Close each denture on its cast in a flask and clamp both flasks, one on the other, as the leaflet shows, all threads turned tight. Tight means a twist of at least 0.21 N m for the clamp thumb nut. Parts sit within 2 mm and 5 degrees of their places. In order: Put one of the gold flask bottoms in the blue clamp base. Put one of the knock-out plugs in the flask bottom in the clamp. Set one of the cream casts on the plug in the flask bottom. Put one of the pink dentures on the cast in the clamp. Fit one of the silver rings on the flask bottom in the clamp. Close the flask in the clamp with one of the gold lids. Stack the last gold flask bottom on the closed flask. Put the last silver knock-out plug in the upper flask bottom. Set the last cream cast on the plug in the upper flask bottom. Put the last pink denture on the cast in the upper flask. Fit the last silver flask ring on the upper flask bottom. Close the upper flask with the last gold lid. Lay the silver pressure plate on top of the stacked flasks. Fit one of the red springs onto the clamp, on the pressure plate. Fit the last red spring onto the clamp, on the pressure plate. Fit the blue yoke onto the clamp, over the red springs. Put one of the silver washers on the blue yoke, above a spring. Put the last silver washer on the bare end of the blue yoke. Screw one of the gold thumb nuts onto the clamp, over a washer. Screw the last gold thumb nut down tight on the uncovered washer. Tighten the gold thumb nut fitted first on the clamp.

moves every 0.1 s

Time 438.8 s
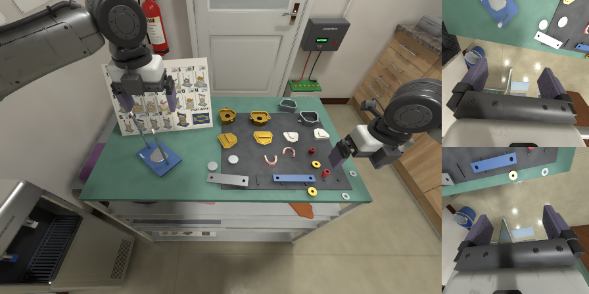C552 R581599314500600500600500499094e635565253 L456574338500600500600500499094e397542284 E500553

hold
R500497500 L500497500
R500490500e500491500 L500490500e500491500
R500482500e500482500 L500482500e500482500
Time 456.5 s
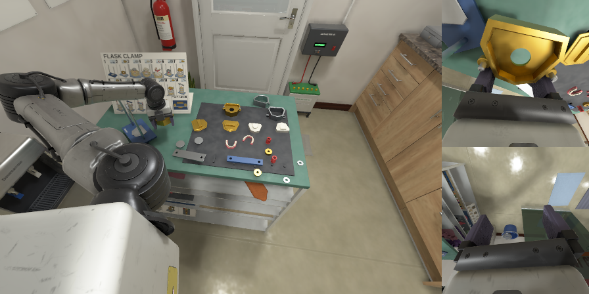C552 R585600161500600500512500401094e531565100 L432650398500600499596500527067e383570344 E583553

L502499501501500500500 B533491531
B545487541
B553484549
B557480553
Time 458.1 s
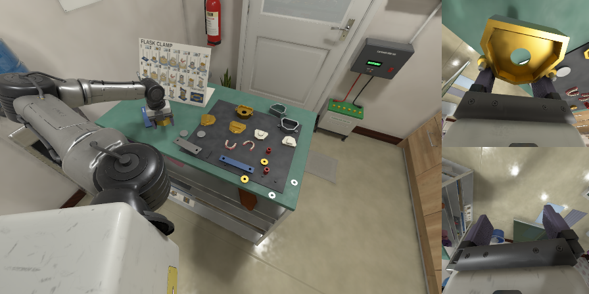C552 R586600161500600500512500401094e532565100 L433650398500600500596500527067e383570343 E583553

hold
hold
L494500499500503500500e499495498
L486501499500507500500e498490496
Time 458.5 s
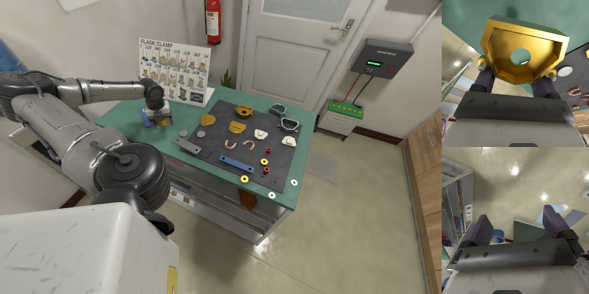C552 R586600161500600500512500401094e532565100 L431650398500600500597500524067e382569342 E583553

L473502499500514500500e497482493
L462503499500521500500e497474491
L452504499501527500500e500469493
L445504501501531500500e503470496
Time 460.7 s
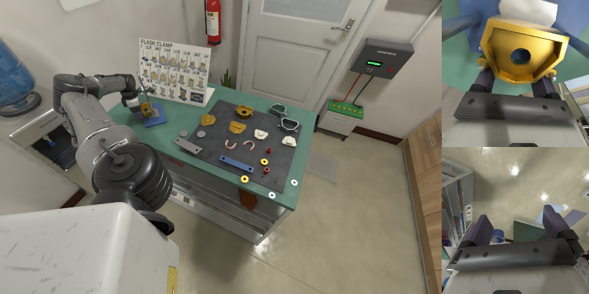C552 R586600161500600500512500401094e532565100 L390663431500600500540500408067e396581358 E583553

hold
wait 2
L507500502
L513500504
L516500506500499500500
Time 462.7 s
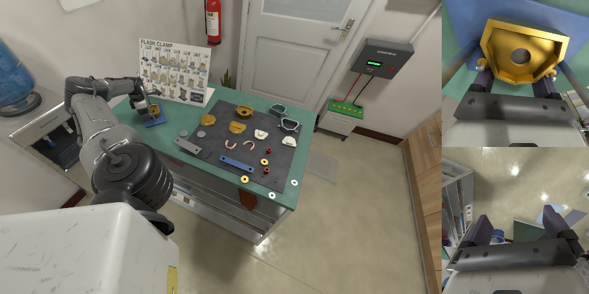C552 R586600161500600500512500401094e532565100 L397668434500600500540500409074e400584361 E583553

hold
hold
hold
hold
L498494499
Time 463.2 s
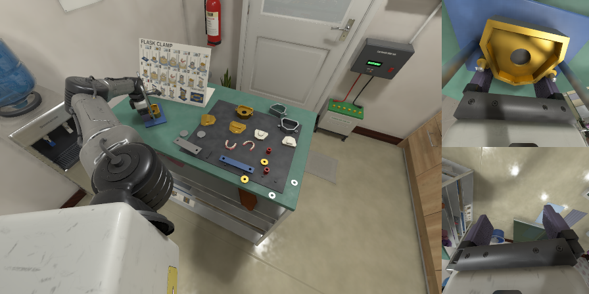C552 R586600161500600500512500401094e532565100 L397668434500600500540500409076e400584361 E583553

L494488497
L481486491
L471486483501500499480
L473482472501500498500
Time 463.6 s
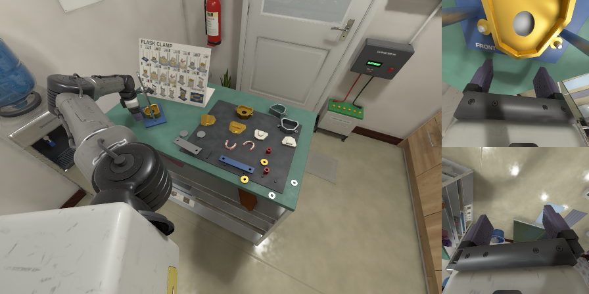C552 R586600161500600500512500401094e532565100 L388661428501600501540500409076e394580356 E583553

L483475463501500497500
L495469456501501496500e469459459
L505467453502502495500e478446462
L520469456502502494500e497431477
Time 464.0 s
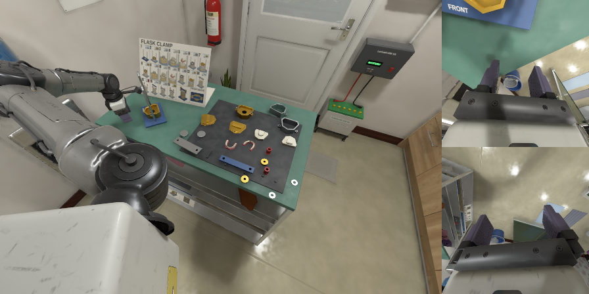C552 R586600161500600500512500401094e532565100 L387648410506600504539501408056e382562340 E583553

L533473461502502493500e516426494
L548484472502501492500e521445502
L558494483502501492500e516472505
L563502493502502493500e513490512
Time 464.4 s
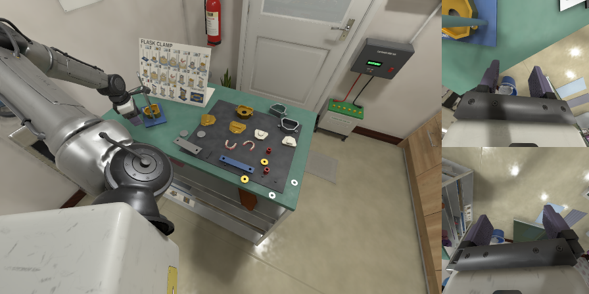C552 R586600161500600500512500401094e532565100 L408642399516598507537501407056e389538339 E583553

L564507501502502493500e516498521
L564510507502502493500
L562512508502502494500
L558513507502502494500
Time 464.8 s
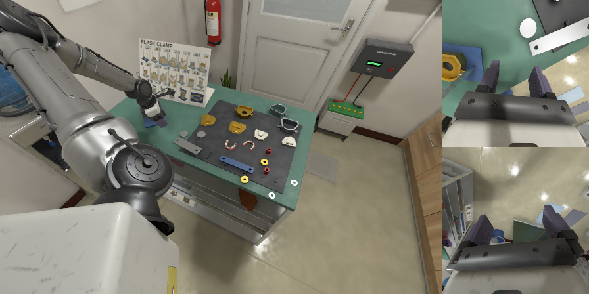C552 R586600161500600500512500401094e532565100 L435647401525596510534501406056e397539350 E583553

L554513507501501494500
L548515507501501495500e525510527
L541517506502501496500e523512524
L526516504
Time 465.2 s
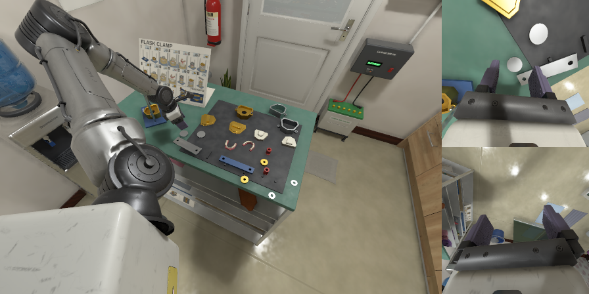C552 R586600161500600500512500401094e532565100 L455654404532594511533500406056e407544361 E583553

L511514501
L502509500
hold
hold
L499500500
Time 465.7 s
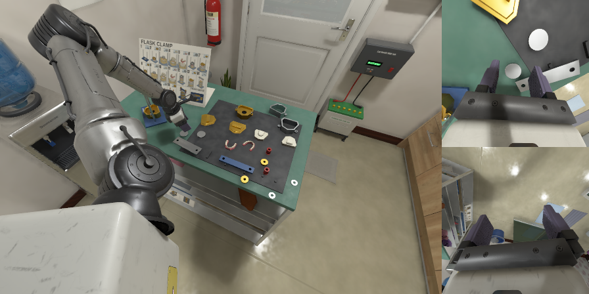C552 R586600161500600500512500401094e532565100 L456657404532594512533500406056e410546364 E583553

hold
hold
hold
L500506499
L500513499
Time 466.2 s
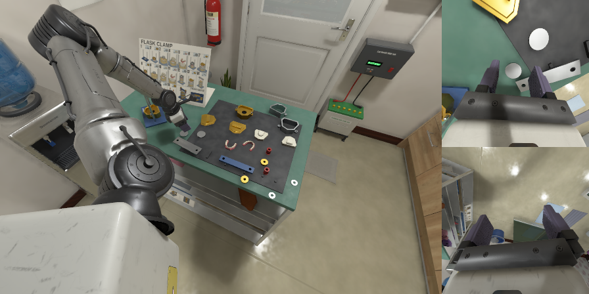C552 R586600161500600500512500401094e532565100 L456658404532594512533500406056e410547364 E583553

L500519499
L499522499
L499520499
L500514500
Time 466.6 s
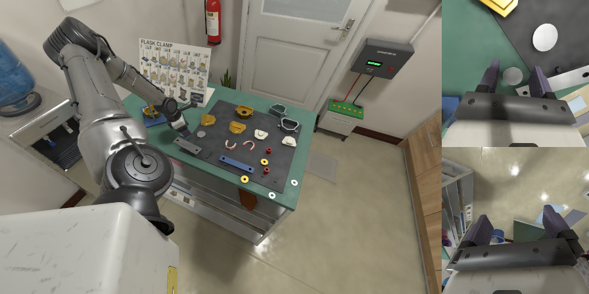C552 R586600161500600500512500401094e532565100 L456666404532594511533500406056e411553367 E583553

L500507501
L500502500
hold
L500500500500500500460
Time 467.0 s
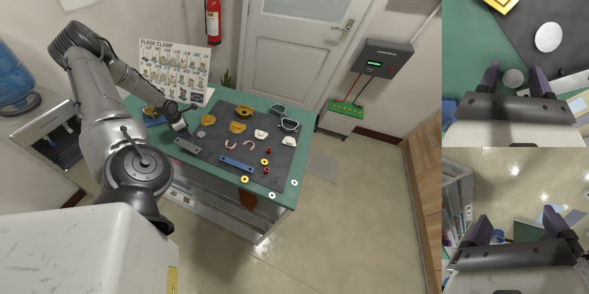C552 R586600161500600500512500401094e532565100 L456668404532594512533500406056e412555368 E583553

L500500500500500499460
L500500500500500500460
hold
L500500500500500500460
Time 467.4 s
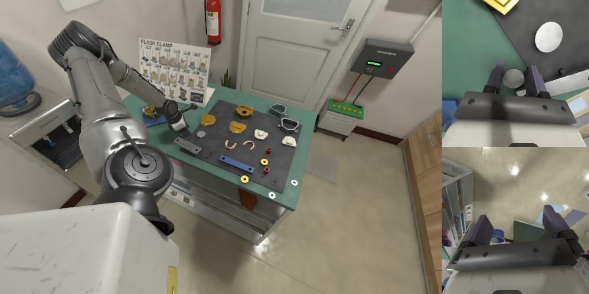C552 R586600161500600500512500401094e532565100 L456668404532594512533500406041e412555368 E583553

L500500500500500499460
L499500500500500500490
L500500500500500500490
L501500500500500500490
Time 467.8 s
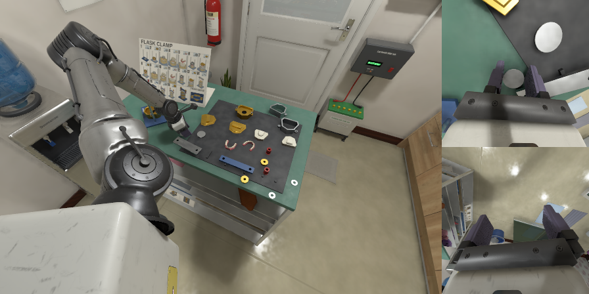C552 R586600161500600500512500401094e532565100 L456668404533594512533500406040e411555368 E583553

hold
hold
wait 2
L500493500
L498484500
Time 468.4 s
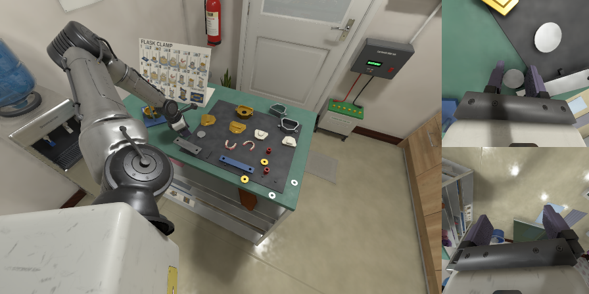C552 R586600161500600500512500401094e532565100 L456668404533594511533500406040e411554367 E583553

L491473499
L481465498
L467467495500499500500e470480469
L456473494
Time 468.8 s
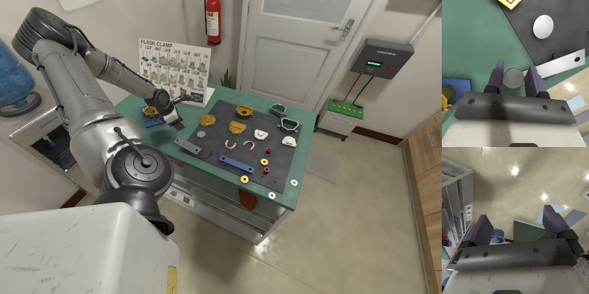C552 R586600161500600500512500401094e532565100 L448654403532594512534501406040e402546358 E583553

L448479493499498499500
L442484493499498500500
L440488493500498500500e471501462
L441490494500498500500e490486478
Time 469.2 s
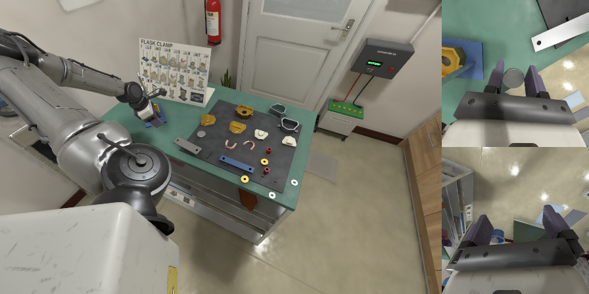C552 R586600161500600500512500401094e532565100 L424646400532594512536500407040e386546340 E583553

L440491499500498500500e503481493
L439492508500498501500e504489499
L448497524
L461503539500499500500e493535509
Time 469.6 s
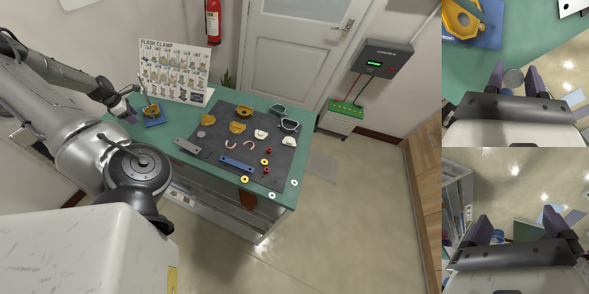C552 R586600161500600500512500401094e532565100 L398643404532594513539500408040e386543339 E583553

L483509551e498548520
L502513557e509550531
L516515557e518548536
L522515551501499501500e521544532
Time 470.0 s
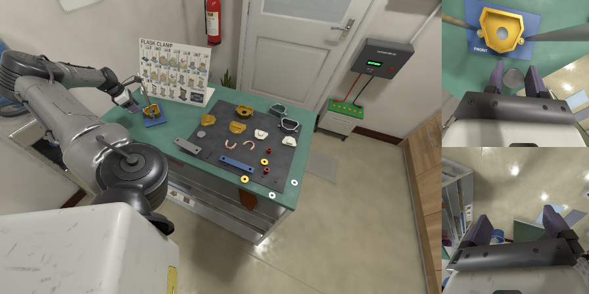C552 R586600161500600500512500401094e532565100 L396648426533594513539499408040e388564350 E583553

L530514539e522530526
L535512527e518521520
L528512516e513516513
L515511508e508510507
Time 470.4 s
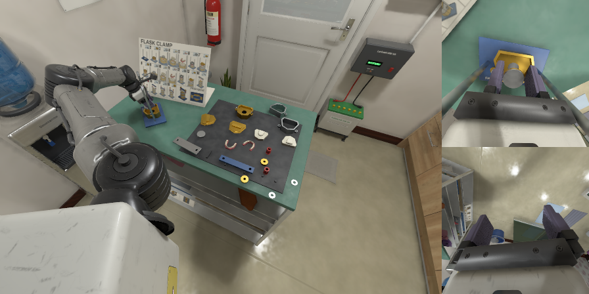C552 R586600161500600500512500401094e532565100 L409654439532594513539500408040e396575359 E583553

L506507503e504505503
L503503501
hold
hold
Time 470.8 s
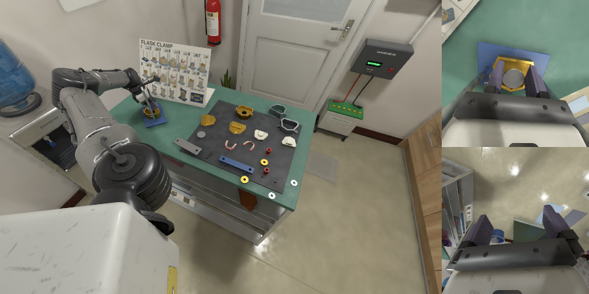C552 R586600161500600500512500401094e532565100 L410656439532594514540500408040e397577359 E583553

hold
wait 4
L500502500
L499504499
L499508499
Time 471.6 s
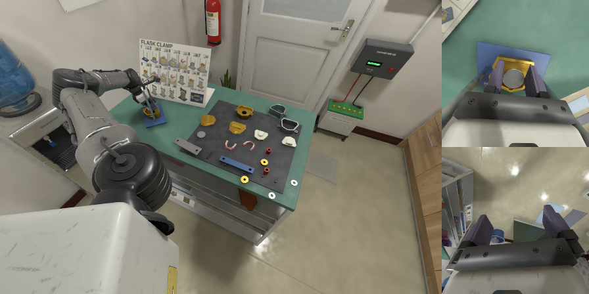C552 R586600161500600500512500401094e532565100 L410657439532594514540500408040e397578359 E583553

L499511500
L501512501
L501510500
L500506500
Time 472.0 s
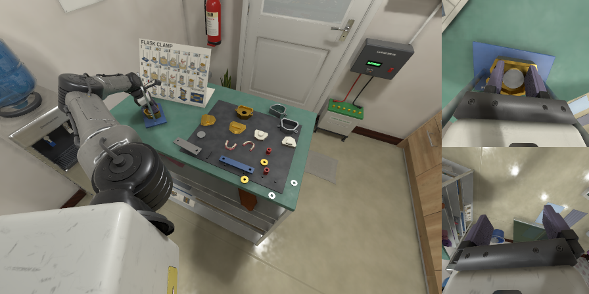C552 R586600161500600500512500401094e532565100 L410662439532594514540500408040e398582360 E583553

hold
L500501500
hold
L500501500500500500510
L500501500500500500503
hold
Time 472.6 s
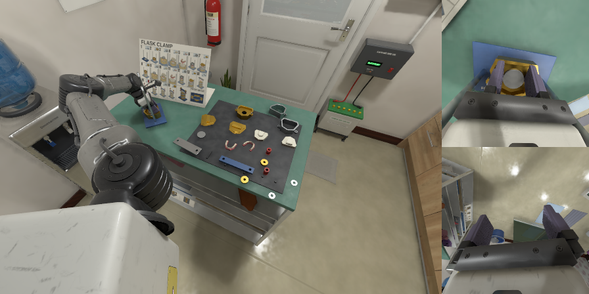C552 R586600161500600500512500401094e532565100 L410662439532594514540500408040e398582360 E583553

hold
hold
hold
hold
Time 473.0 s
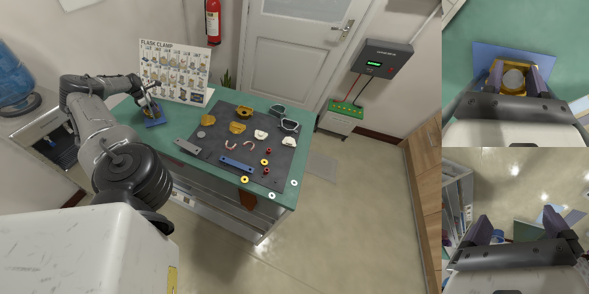C552 R586600161500600500512500401094e532565100 L410662439532594514540500408043e398582360 E583553

hold
L499493500
L497485499
L487481494
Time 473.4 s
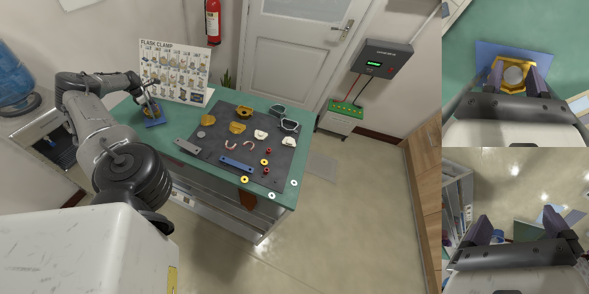C552 R586600161500600500512500401094e532565100 L409658439531594514540500408043e397580359 E583553

L476482488
L470483477
Re500501500 L471483467499500501500e475475472
L476482456499500502500e473466465
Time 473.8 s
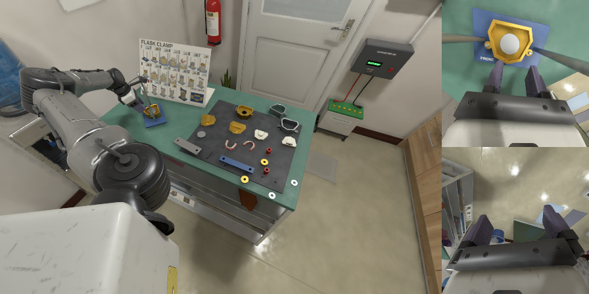C552 R586600161500600500512500401094e532565100 L397650428530594513540500408043e388572350 E583553

L484480450499500502500e474463461
L495478451499500502500e486451468
L505477457498501502500e508434487
L518475468498501503500e524431502
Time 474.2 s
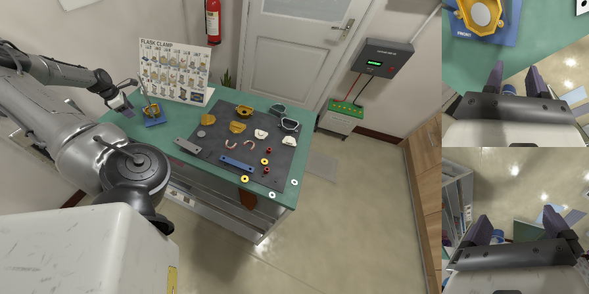C552 R586600161500600500512500401094e532565100 L396640408526596512539501408043e383549338 E583553

L535470482498500503500e531440508
L549469495497500503500
L556472507497500503500
L555476514498500503500
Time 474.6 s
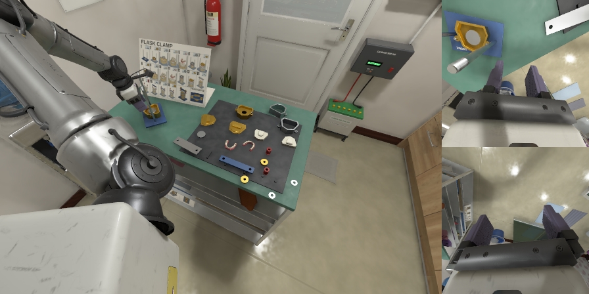C552 R586600161500600500512500401094e532565100 L416628407521597509540500408043e398528343 E583553

L551479517499500503500e529484517
L541483515499500502500e521492513
L527489511e510499508
L515494506499500500500e501503504
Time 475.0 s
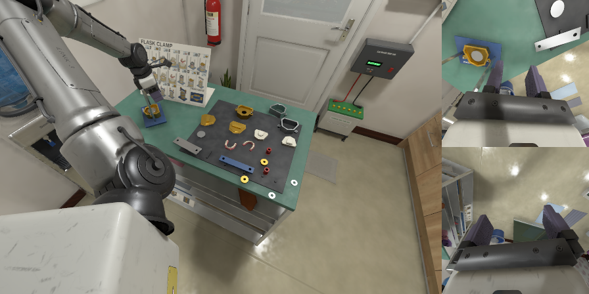C552 R586600161500600500512500401094e532565100 L432621413518598508540500408043e407523348 E583553

L506498503
hold
L500500500
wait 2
L503503499
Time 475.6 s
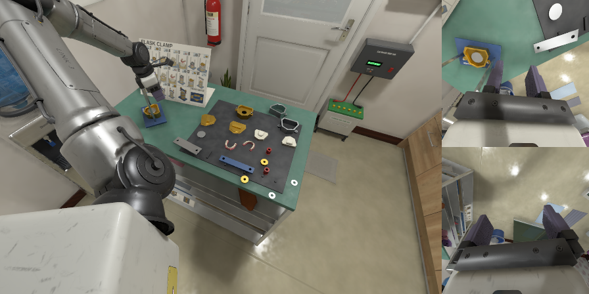C552 R586600161500600500512500401094e532565100 L432621413518598508540500408043e407523349 E583553

L508507498499499499500e498506503
L514511497497498498500e496512506
L520515496495497498500e496516509
L526519494495496497500e496520511
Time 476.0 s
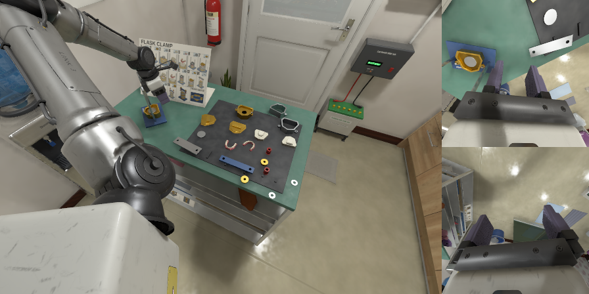C552 R586600161500600500512500401094e532565100 L438625412520598504542495409043e406528351 E583553

L533521493495496497500e496524513
L540521492494496497500e497528515
L546520491494495496500e499530516
L552519491495494496500e501533517
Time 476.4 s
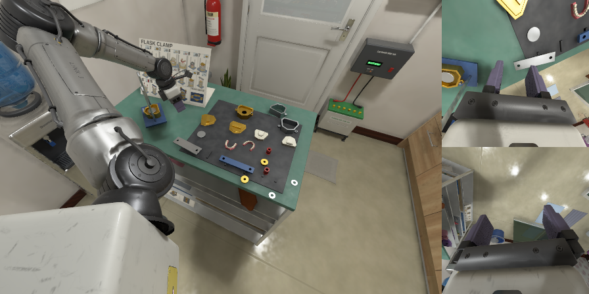C552 R586600161500600500512500401094e532565100 L455634408525597497548485413043e405539357 E583553

L557515490496494496500e504535518
L562510490496494496500e508536519
L564505491498493496500e511536519
L562501492499493497500e518531520
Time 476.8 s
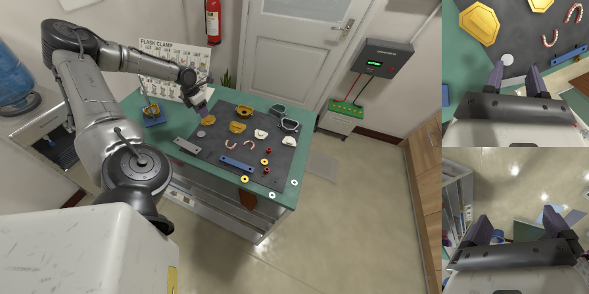C552 R586600161500600500512500401094e532565100 L477639404530595495554478418043e408555366 E583553

L556499494499492501500e523527520
L548498498501490506500e528523520
L543497501503489508500e531520519
L541495502505488508500e534517518
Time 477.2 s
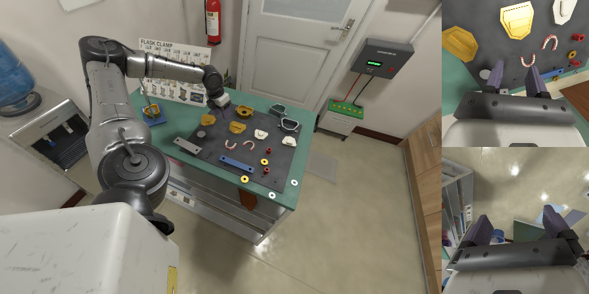C552 R586600161500600500512500401094e532565100 L501638402527596499565482426043e420565374 E583553

L540492503507487506500e532515515
L538489504508486504500e532512513
L535487504508487502500e529509510
L532485504509488500500e525507508
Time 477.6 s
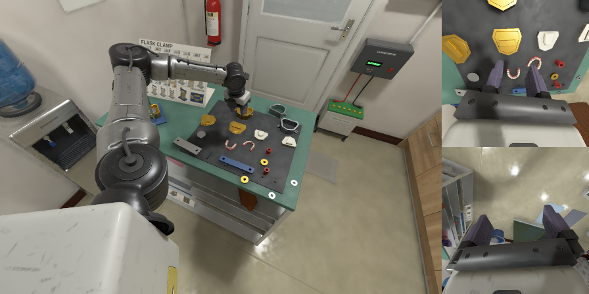C552 R586600161500600500512500401094e532565100 L520634404517597515580495441043e434570380 E583553

L527486504508488500500e523508507
L523486503507490499500
L518489502506492498500
L512492501504494498500
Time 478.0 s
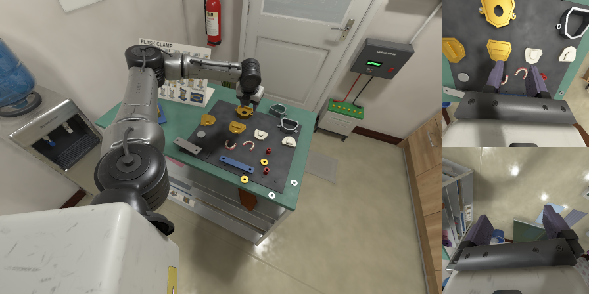C552 R586600161500600500512500401094e532565100 L530628405515595528588500453043e442573382 E583553

L507495500503497499500
L503498500501499500500
hold
L500500500500500500500
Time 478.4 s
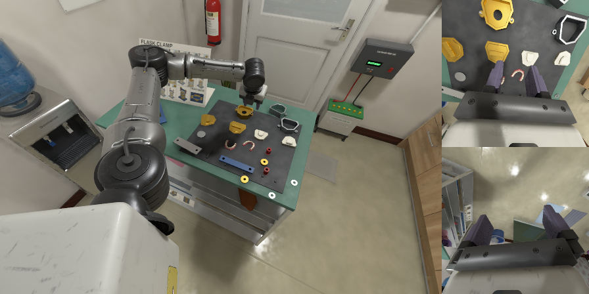C552 R586600161500600500512500401094e532565100 L532627405515594531590500456043e444573382 E583553

hold
L500500500500500500538
L503504500
L507510500
L515520499
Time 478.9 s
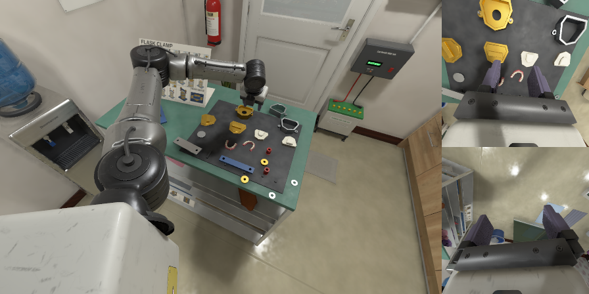C552 R586600161500600500512500401094e532565100 L533629405515594531590500456056e446573383 E583553

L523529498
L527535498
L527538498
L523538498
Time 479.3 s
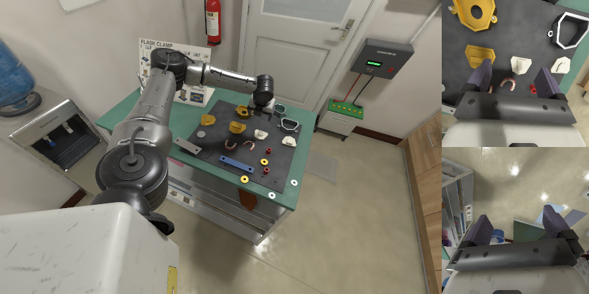C552 R586600161500600500512500401094e532565100 L544643405515594531590500456081e459576384 E583553

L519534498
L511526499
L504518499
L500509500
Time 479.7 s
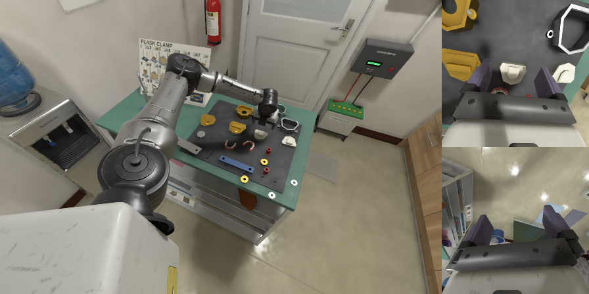C552 R586600161500600500512500401094e532565100 L549655404515594531590500456081e467580383 E583553

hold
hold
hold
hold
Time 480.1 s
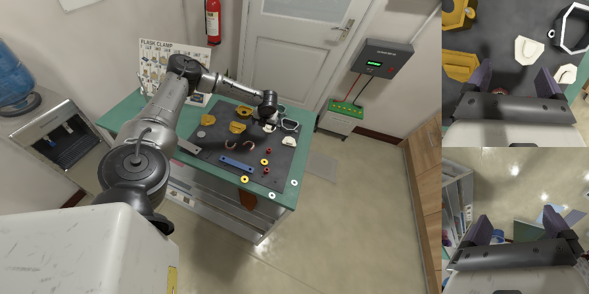C552 R586600161500600500512500401094e532565100 L549655404515594531590500456081e467580383 E583553

hold
hold
L502499501500504500500
L503499501500509500500
L505498503500517500500
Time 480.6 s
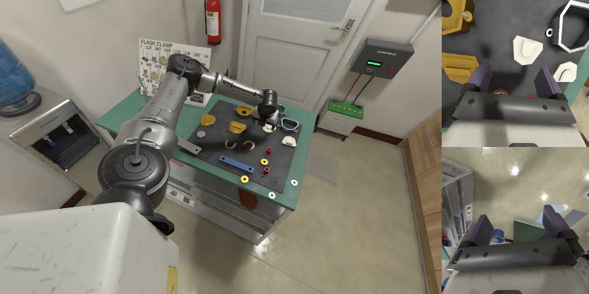C552 R586600161500600500512500401094e532565100 L550655404517594530587500450081e467580383 E583553

L506497504499526501500
L508495505499533501500
L509495505499536501500
L509495505499537501500
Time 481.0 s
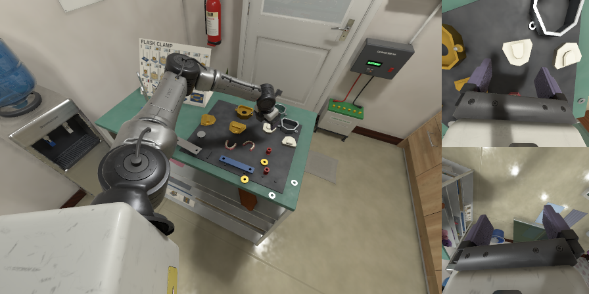C552 R586600161500600500512500401094e532565100 L553653406527595518556500417081e466580383 E583553

L509496504500537501500
L509497504500536501500
L508499504500534501500
L507502504500531501500e515502499
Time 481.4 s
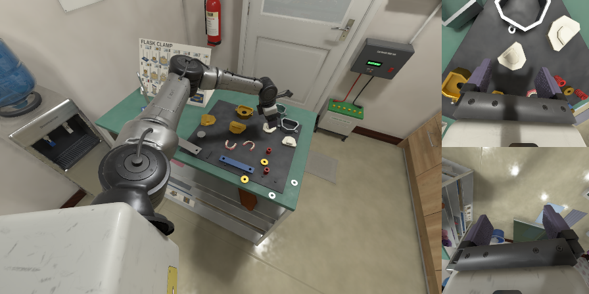C552 R586600161500600500512500401094e532565100 L557652408531595502506500400081e469581383 E583553

L505506504500526501500
L504509502501517501500
L501513501501508500500
L500509500
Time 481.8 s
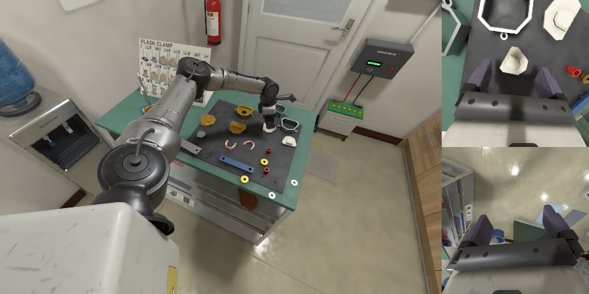C552 R586600161500600500512500401094e532565100 L559656409529595494479500402081e475582382 E583553

hold
hold
L500500500
hold
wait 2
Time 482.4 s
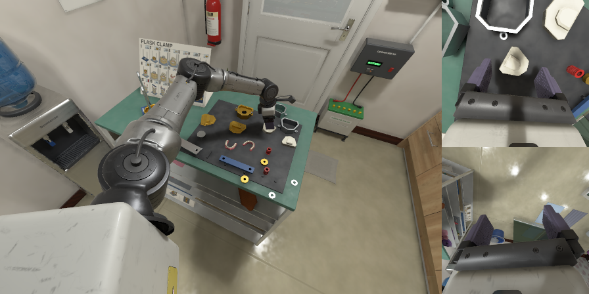C552 R586600161500600500512500401094e532565100 L558657409529595494479501402081e475583382 E583553

L500505500500499501500
L500512500
L500519500500498500500
L500523500
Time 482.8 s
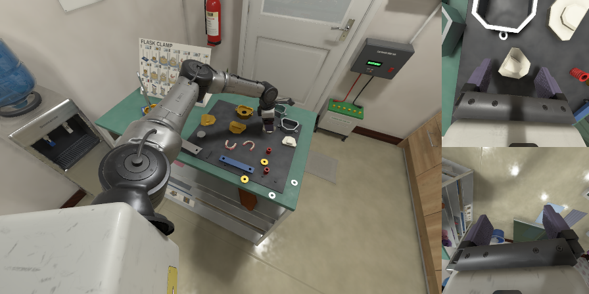C552 R586600161500600500512500401094e532565100 L558661409529596495481500402081e476584382 E583553

L500520500500499500500
L500514500
L500507500
hold
